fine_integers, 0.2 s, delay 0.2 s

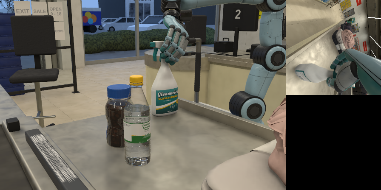R 220 -445 204, -1 -55 -84, 100 -1 0, 30, tips 19 31 147, 25 80 149, 5 79 149, -15 72 145, -32 75 130. Camera 1009 -1073 340, -81 53 -26, 55 83 -1
22041,-44503,20442,19074,18824,-5668,3039,1926,3131,14697,2498,8016,14904,510,7884,14932,-1468,7242,14475,-3236,7521,12995

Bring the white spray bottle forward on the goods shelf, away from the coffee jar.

22031,-44483,23572,19073,18820,-5665,6190,1743,1496,14780,2495,9598,14935,504,9745,14820,-1468,9578,14478,-3238,9863,13002
